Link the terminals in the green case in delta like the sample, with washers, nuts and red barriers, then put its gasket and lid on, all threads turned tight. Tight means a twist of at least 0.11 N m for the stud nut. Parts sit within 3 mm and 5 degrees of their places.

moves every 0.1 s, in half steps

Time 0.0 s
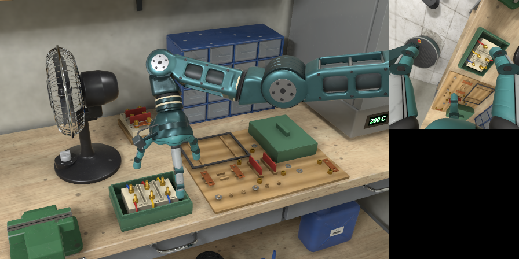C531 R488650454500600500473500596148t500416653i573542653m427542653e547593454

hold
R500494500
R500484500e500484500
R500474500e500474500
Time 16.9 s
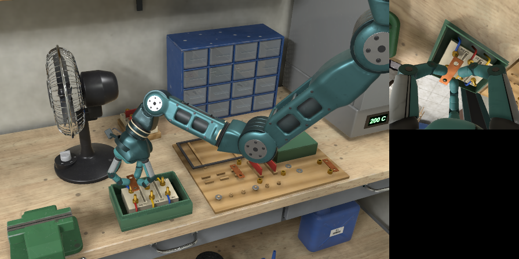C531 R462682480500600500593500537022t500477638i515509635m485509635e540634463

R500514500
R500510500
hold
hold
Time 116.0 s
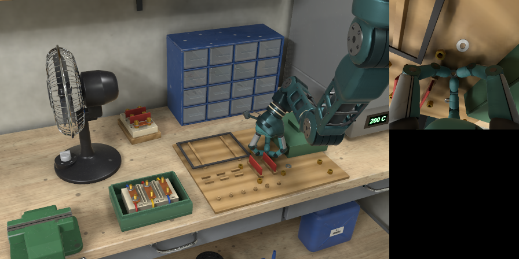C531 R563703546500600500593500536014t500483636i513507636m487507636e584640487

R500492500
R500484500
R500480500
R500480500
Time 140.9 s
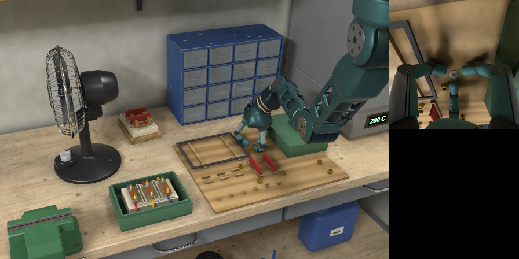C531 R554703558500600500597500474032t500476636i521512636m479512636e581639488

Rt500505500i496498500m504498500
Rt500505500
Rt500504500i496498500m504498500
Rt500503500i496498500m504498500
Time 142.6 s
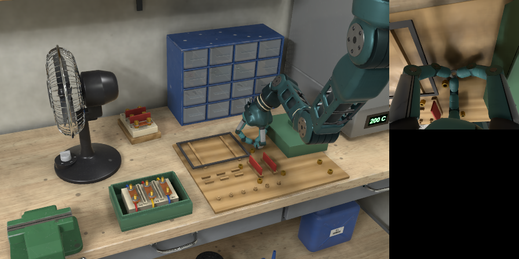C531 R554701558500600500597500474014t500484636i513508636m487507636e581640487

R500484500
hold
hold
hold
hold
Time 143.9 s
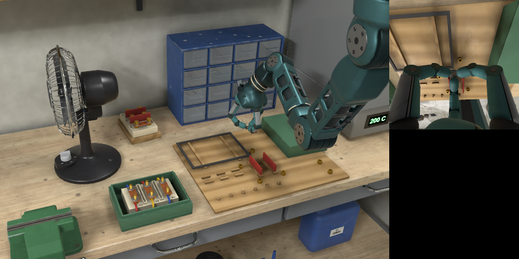C531 R544679547500600500598500481014t500484636i513508636m487507636e578641484

R415488408500492500500
R413500405500492500500
R413502405498490500500
R415500406498490500500
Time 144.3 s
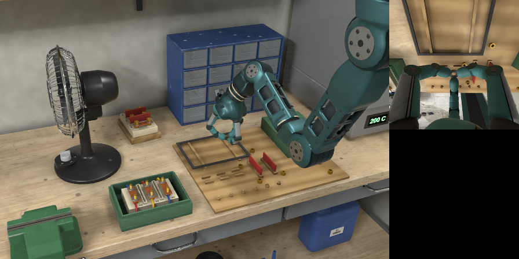C531 R526679527500600500599500487014t500484636i513508636m487507636e573645472

R415500408500492500500
R413500407500492502500
R413500405500492502500
R413500405498492502500
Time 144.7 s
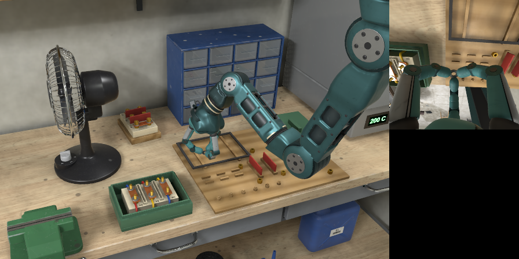C531 R508679508500600501600500493014t500484636i513508636m487507636e569647464

R415500406498492500500
R418500412500490500500
R423502417500492502500
R433506429500494502500
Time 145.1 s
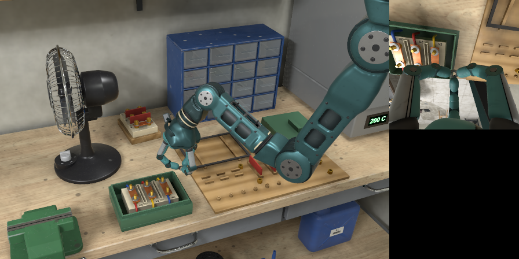C531 R492679490500600500600500498014t500484636i513508636m487507636e563646460

R447510442500494502500
R463518459i496496497m504496497
R476524473500496502500i496496497m504496497
R488524488i496496497m504496497
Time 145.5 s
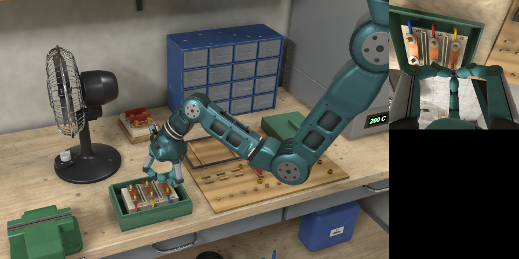C531 R484683483500600500600500502014t500484636i513508636m487507636e560646457

R497520495i496496497m504496497
R500514500i496496497m504496497
R500508500i496496497m504496497
R500504500i496496497m504496497
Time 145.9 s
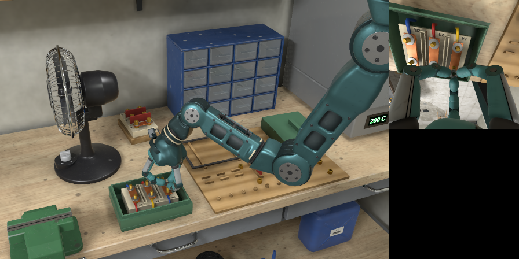C531 R484686482500600500600500502014t500484636i513508636m487507636e560646457

Ri496496497m504496497
Ri496496497m504496497
Ri496496497m504496497
Ri496496497m504496497
Ri496496497m504496497
Ri496496497m504496497
Ri496496497m504496497
Ri496496497m504496497
Ri496496497m504496497
Ri496496497m504496497
R500504500i496496497m504496497
R500508500i496496497m504496497
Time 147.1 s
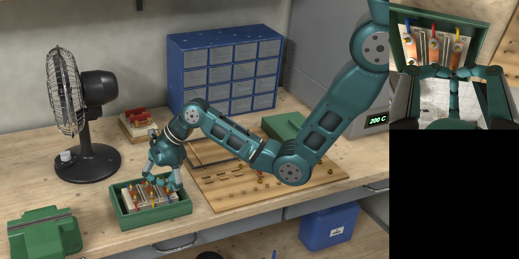C531 R484686482499600500600501502014t500484636i513508636m487507636e560646457

R500510500i496496497m504496497
R500510500i496496497m504496497
R500510500i496496497m504496497
R500508500i496496497m504496497
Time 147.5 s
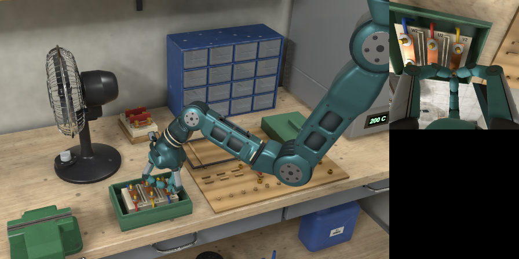C531 R484688482500600500600500502014t500484636i513508636m487507636e561646457

R500506500i496496497m504496497
Ri496496497m504496497
Ri496496497m504496497
Ri496496497m504496497
Ri496496497m504496497
R500502500i496496497m504496497
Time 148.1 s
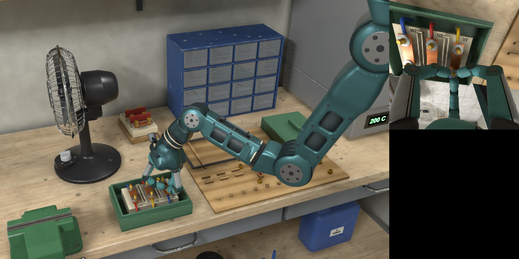C531 R484689482499600500600501502014t500484636i513508636m487507636e561646456

R500506500i496496497m504496497
R500510500i496496497m504496497
R502510500i496495497m504496497
R500506500i496495497m504496497
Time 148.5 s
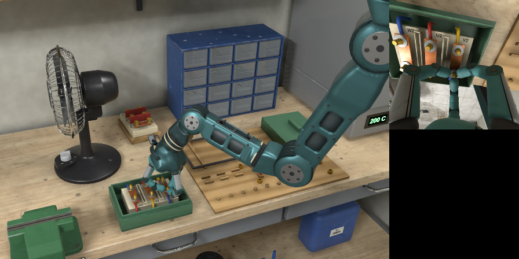C531 R484691482500600500600500502014t500484636i513508636m487507636e561646456

Ri496495497m504496497
Ri496495497m504496497
R500500500i496495497m504496497
Rt500503499i497497497m503497498
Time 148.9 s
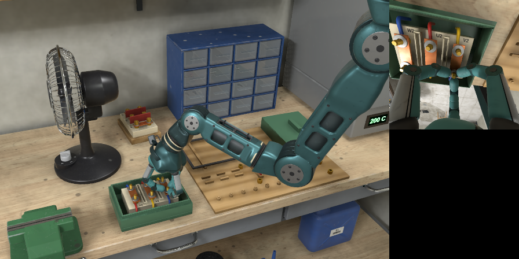C531 R484691482499600500600500502014t500484636i513508636m487507636e561646456

Rt500501500i499499499m501499499
Rt500499500i501500500m499500500
Rt500498500i501501500m499501500
Rt500497500i502501500m498501500
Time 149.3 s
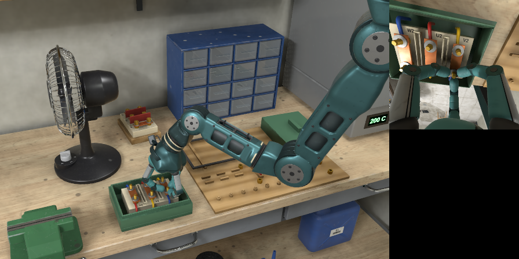C531 R484691482499600500600501502016t500483636i514508636m487508636e561646456

Rt500494500i506504500m494504500
hold
hold
hold
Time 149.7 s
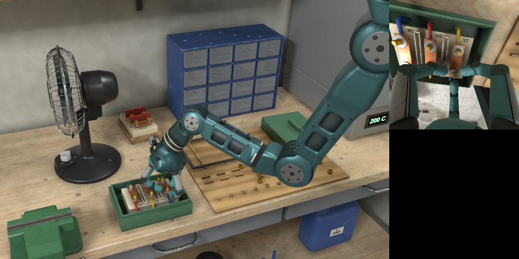C531 R484691482499600500600501502028t500477636i519511636m481511636e561646456

hold
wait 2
R500492500
R500480500
R500462502
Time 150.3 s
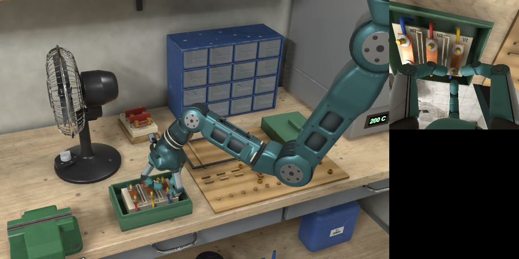C531 R484688482499600500600501502029t500477636i520511636m481511636e561646456

R500452500
R500452500
R500460500498500498500
R500472500
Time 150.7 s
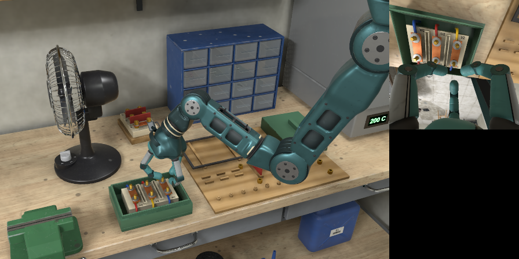C531 R484679482500600500600500502029t500477636i520511636m481511636e559645457

R500482500
hold
R500496500
hold
hold
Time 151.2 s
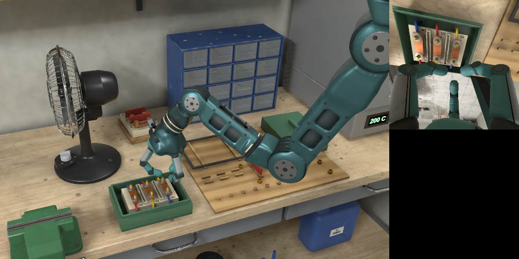C531 R484678482500600500600500502029t500477636i520511636m481511636e558645458

Rt500500501m499500501
Rt500493507i506504507m493504507
Rt500477515i523513516m477513516
Rt500456516i538522516m462522516
Rt500452508i544525508m457525508
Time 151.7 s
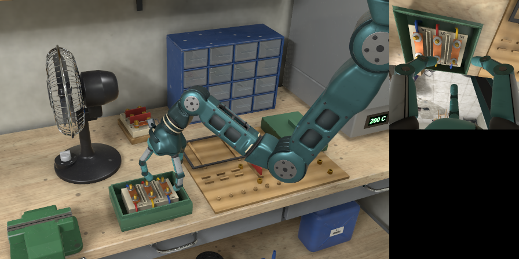C531 R484678482500600500600500502097t500443654i549528654m451528654e558645458

Ri529517501m471517501
Rt500481498i517510498m483510498
hold
hold
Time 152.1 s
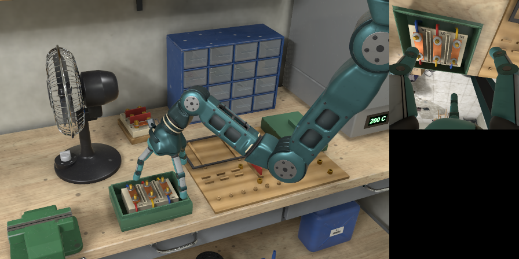C531 R484678482500600500600500502148t500416653i573542653m427542653e558645458

hold
R502498500t500506500i497498500m503498500
R506498501500502500500t500513500i492496500m508496500
R509496504500504500500i490494500m510494500
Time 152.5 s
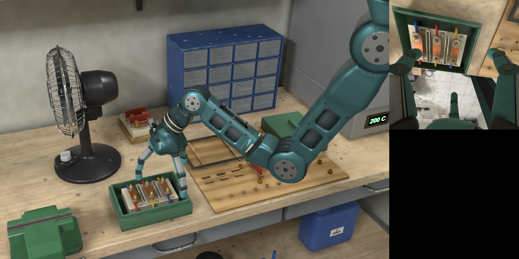C531 R485677483500600500600500501137t500425653i567539653m433539653e558645458

R515496507500506500500t500508499i491495499m509495499
R523496510500508500500t500505499i491495499m509495499
R528498511500508500500t500505500i491495500m509495500
R534498512500510500500t500505500i490494500m510494500
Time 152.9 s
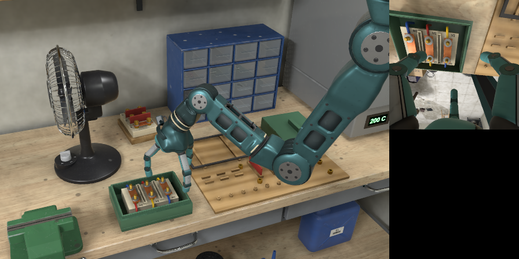C531 R490677485500600500600500496114t500433652i556532653m444532653e561646458

R540498515500512500500t500507500i489494500m510494500
R546498518500516500500t500508500i490494500m510494500
R549500519500516500500t500508500i490494500m510494500
R549500519500516498500t500508500i490494500m510494500
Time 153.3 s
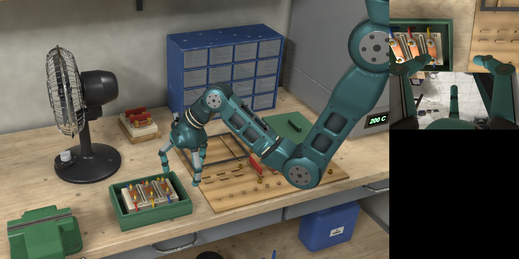C531 R499676488499600500599501485088t500442652i543525653m457525653e567648456

R549500519500516498500t500508500i490494500m510494500
R549500519500516500500t500508500i490494500m510494500
R549500519500516500500t500510500i490494500m510494500
R549500519500516498500t500512500i489494500m511494500
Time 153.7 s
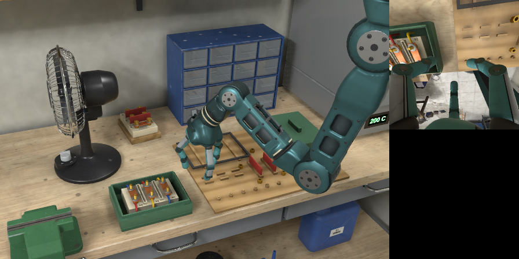C531 R509676492499600500596500474062t500454652i531518653m469518653e574650454

R549500519500516498500t500512500i489494500m511494500
R549502519500516500500t500512500i490494500m510494500
R549500519500516500500t500512500i495497500m505497500
R549500519500516500500t500512500i496498500m504498500
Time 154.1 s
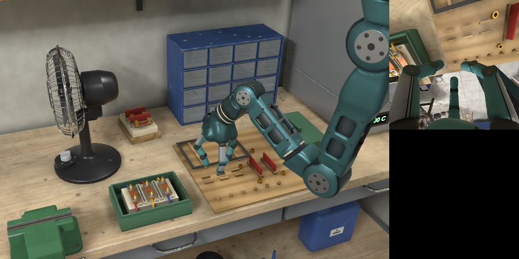C531 R519676496499600500593500463036t500470653i521512653m479512653e579651452

R549500519500516498500t500501500i497498499m503498499
R549500521500516498500t500503498i493496497m508496497
R549500521502516498500t500505500i499500500m501500500
R549500519502516500500t500503500i498499500m502499500
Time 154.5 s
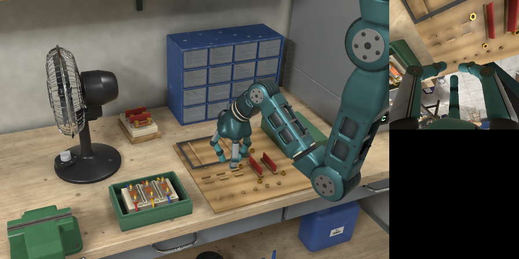C531 R530676500500600500588500452026t500475652i517510652m483510652e583651449

R549500519500516500500t500505499i495497498m504497498
R549500519500516500500t500502501i502501501m498501501
R549502519500516498500t500501501
R549506519500516498500t500500501
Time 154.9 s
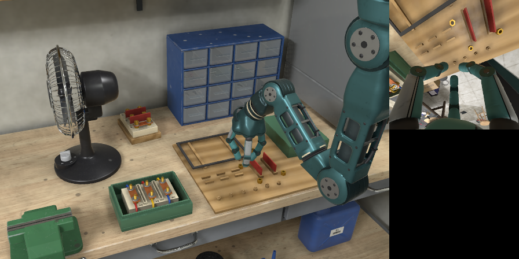C531 R540677504500600500582500443026t500477653i518510652m482510652e586651446

R547508519500516498500
R544516518500516500500
R538522515500514500500
R530528511500514500500
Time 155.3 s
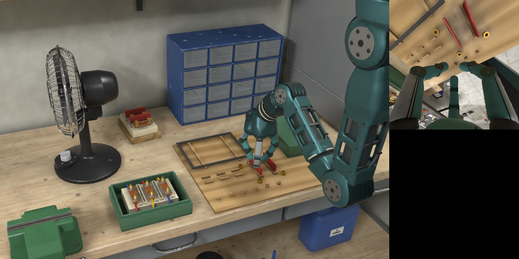C531 R549680507499600500575500434027t500478653i519511653m481511653e588651443

R523530508500512498500
R515532507500510498500
R509530506502510500500
R506528501502510500500
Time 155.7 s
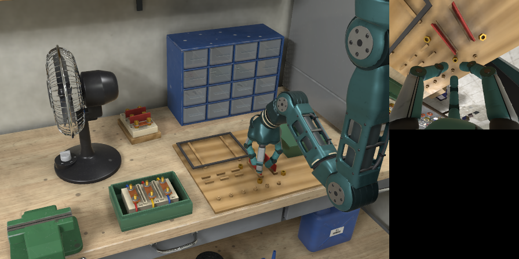C531 R552687508500600500570500428027t500478653i519511653m481511653e590651440

R504526501500508500500
R502522500500506500500
R502518500
R500516500
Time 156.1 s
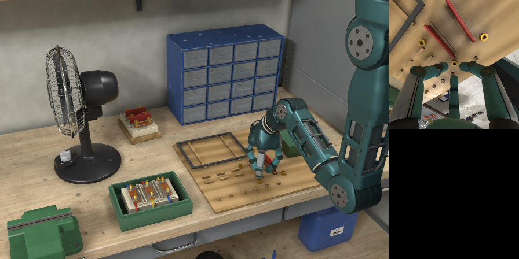C531 R552691508500600500567500426027t500478653i519511653m481511653e591651438

R500512500
R500508500
R500504500
R500502500
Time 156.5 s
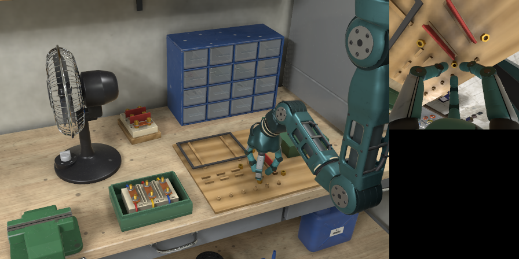C531 R552692508500600500567500426027t500478653i519511653m481511653e591651437

hold
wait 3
R500506500
R500512500
R500514500
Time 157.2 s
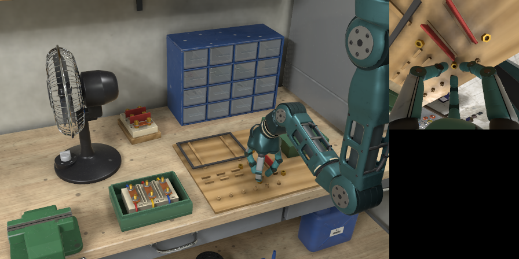C531 R552694508500600500567500426027t500478653i519511653m481511653e591651437

R500514502500498500500
R500516500
R500516500
R500516500
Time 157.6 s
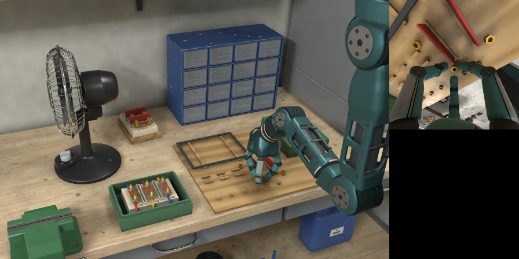C531 R552697509500600500568500426027t500478653i519511653m481511653e591651436

R500516500
R500510500
hold
hold
Rt500506500i495497500m505497500
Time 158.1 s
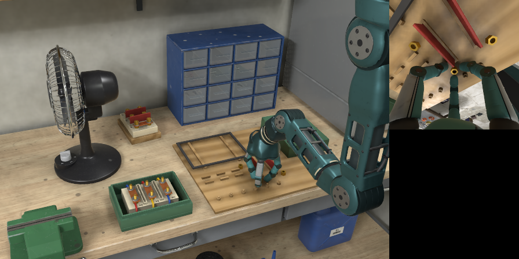C531 R552699509500600500568500426027t500478653i519511653m481511653e591651436

hold
Rt500506500i495497500m505497500
Rt500506500i495497500m505497500
Rt500505500i495497500m505497500
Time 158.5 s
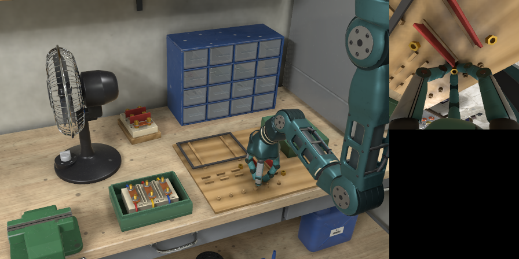C531 R552699508500600500568500427012t500486653i513507653m487507653e591651436

Rt500506500i495497500m505497500
R500502500t500503498i495497497m505497497
Rt500508495i489494493m511494493
Rt500513492i484491489m517490489
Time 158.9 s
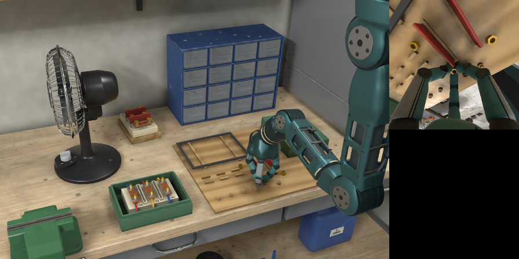C531 R552699508500600500568500426009t500488652i511507653m489507653e591651436

Ri483490489m517490489
R500498500i484491490
R500492500
R500486500m516491490
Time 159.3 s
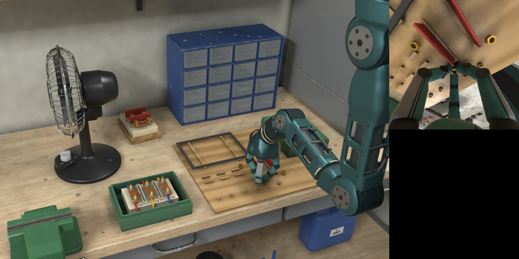C531 R552698508500600500568500427008t500488652i511506652m489506652e591651436

R500480502
R500480502
R500482500
R500488500
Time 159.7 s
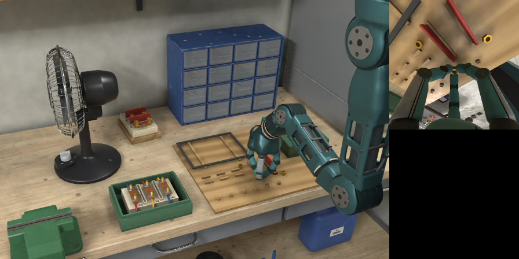C531 R552694508500600500568500426008t500488652i511506652m489506652e591651437

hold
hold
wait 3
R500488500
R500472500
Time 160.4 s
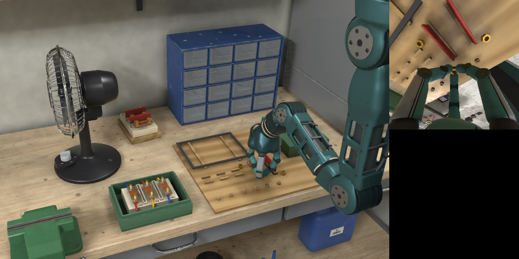C531 R552692509500600500568500426008t500488652i511506652m489506652e591651437

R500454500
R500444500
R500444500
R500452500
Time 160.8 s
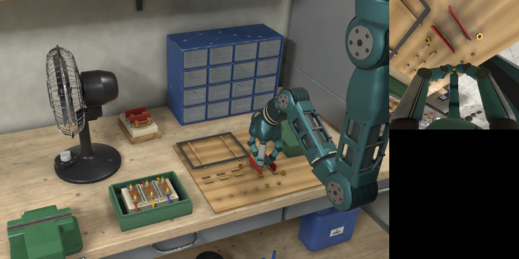C531 R552682509500600500568500427003t500490651i508505651m492505651e590651440

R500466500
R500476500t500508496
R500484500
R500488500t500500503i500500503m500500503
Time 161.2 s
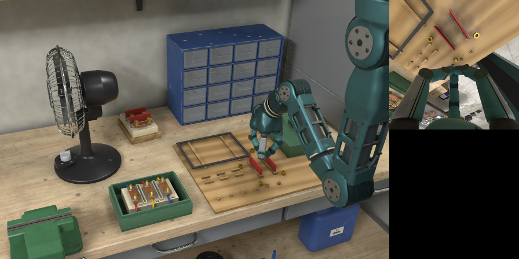C531 R552677509500600500568500426000t500493650i506504650m494504650e588651443

R500494500
Rt500502502i499499502m501499502
Rt500502499i498499499m502499499
Rt500505498i494497497m506497497
Rt500506497
hold
Rt500505498i496498498m504498498
Rt500505499i498499500m504498499
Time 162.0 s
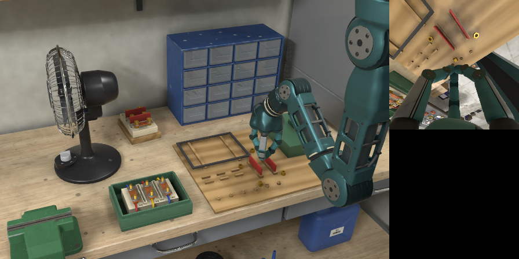C531 R552676509500600500568500426000t500493653i507504653m493504653e588651443

Rt500518496i505503505m501500503
Rt500534488i507504507m490506508
Rt500539482i511506507m488507508
Ri507504504m497502503
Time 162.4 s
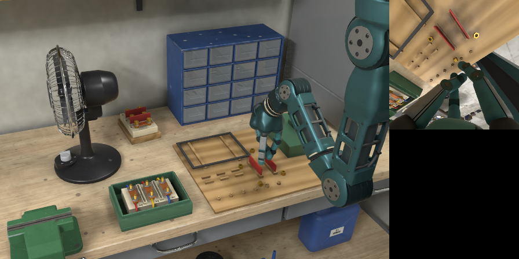C531 R552676509500600500568500426029t500527641i518510661m482511662e588651443

Ri499499501
Rt500505496i497498500
Rt500499501i495497497m504498497
Rt500487509i494497487m505497487
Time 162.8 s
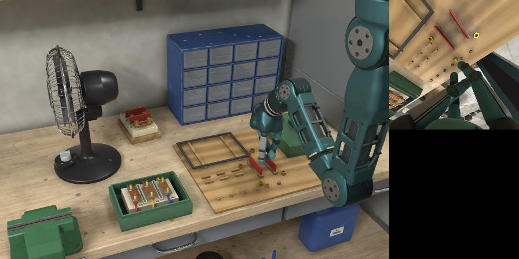C531 R552676509500600500568500426026t500533637i514508660m487508659e588651443

Rt500475514i496498468m505497468
Rt500474512i504502460m496503461
Rt500480508i508505469m492505470
Rt500479511i504502481
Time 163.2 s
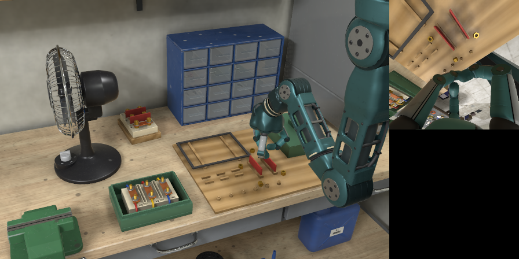C531 R552676509500600500568500426011t500507650i515509619m485509620e588651443

Rt500487506i502501490m498501490
Ri502501495m498501495
hold
R499508494500498500500
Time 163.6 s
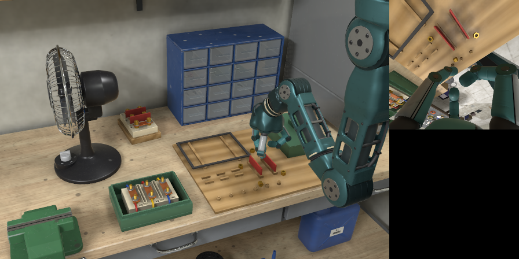C531 R552677509500600500568500427009t500500652i517510613m483510613e588651443

R498518487
R498534477500494500500
R497548471500492500500
R497550471500492500500
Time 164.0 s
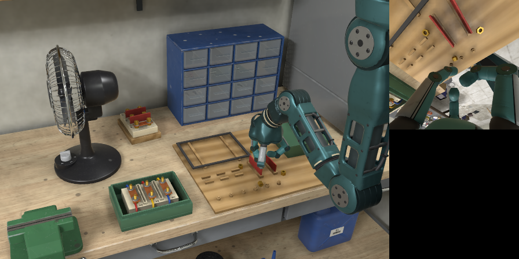C531 R552684504500600500571500430009t500500652i517510613m483510613e591651438

R498544477500494500500
R498532487500496500500
R499522496
hold
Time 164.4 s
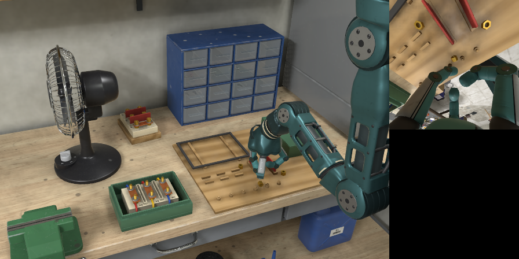C531 R551690502500600500573500431010t500500652i517510613m483510613e593650433

R500504500
hold
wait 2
R501502504
R502504511
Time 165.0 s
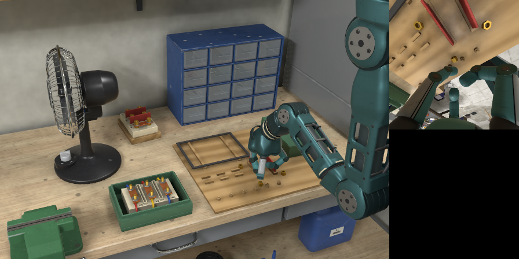C531 R551691502500600500573500431010t500500652i517510613m483510613e594650433

R502506514
R502506514
R502506514
R502506513
